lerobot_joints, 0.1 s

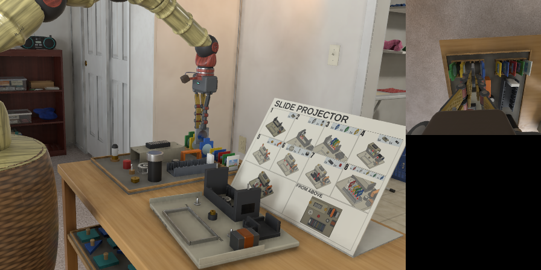R joints -9 50 13 56 0 61 17, 799 119 121, -1 0 -100, -14 -99 0, 7. Torso joints 273. Base. Camera -126 -936 435, 64 73 -24, 76 -65 5
{"j1.pos": -8.6, "j2.pos": 50.4, "j3.pos": 12.9, "j4.pos": 55.9, "j5.pos": 0.4, "j6.pos": 61.1, "j7.pos": 16.7, "grip.pos": 5, "t1.pos": 272.9, "forward.pos": 0.0, "left.pos": 0.0, "turn_left.pos": 0.0}

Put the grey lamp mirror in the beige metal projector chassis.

{"j1.pos": -7.1, "j2.pos": 44.7, "j3.pos": 13.1, "j4.pos": 59.7, "j5.pos": 0.3, "j6.pos": 62.8, "j7.pos": 15.7, "grip.pos": 0, "t1.pos": 272.9, "forward.pos": 0.3, "left.pos": 0.2, "turn_left.pos": 0.0}
